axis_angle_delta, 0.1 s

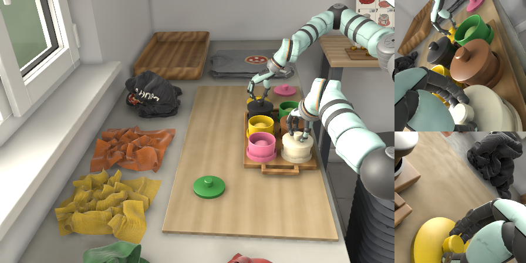R 544 -286 38, 1 0 -100, 100 0 1, 18, tips 12 24 104, 20 55 105, 5 55 105. L 444 60 93, 0 0 -100, -46 89 0, 24, tips 12 -24 102, 19 -58 103, 5 -63 104. Base. Camera 603 987 690, 12 -84 -53, -99 -11 -5

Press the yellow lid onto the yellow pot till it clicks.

right position: 0.1 0.0 -0.2; rotation: 0.09 1.00 -0.02 0.2; gripper: 0.3; thumb: 0.1 0.8 -0.2; index: -0.1 -0.4 -0.1; middle: 0.0 -0.5 -0.2
left position: 0.1 0.0 -1.4; rotation: 0.71 0.71 0.03 0.4; gripper: 5.6; thumb: 0.2 2.0 0.3; index: 0.1 -1.7 0.2; middle: 0.0 -0.9 0.2
base: 0.0 0.0 0.0
